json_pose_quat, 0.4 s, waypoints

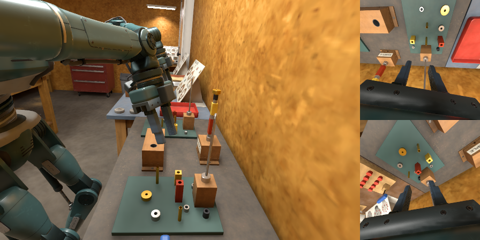R 511 -196 992, 32 -20 -92, 51 86 -1, 42. L 521 200 1017, 39 -10 -92, 25 97 0, 41. Base. Camera 507 -587 1203, 8 91 -40, 100 -6 7
{"right": {"position": [0.511, -0.196, 0.992], "rotation": [0.186, 0.261, 0.946, -0.055], "gripper": 0.042}, "left": {"position": [0.521, 0.200, 1.017], "rotation": [0.202, 0.123, 0.971, -0.024], "gripper": 0.041}, "base": [0.000, 0.000, 0.000]}

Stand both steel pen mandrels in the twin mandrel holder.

{"right": {"position": [0.593, -0.199, 0.933], "rotation": [0.285, 0.399, 0.861, -0.132], "gripper": 0.026}, "left": {"position": [0.591, 0.224, 0.936], "rotation": [0.313, 0.182, 0.930, -0.058], "gripper": 0.026}}
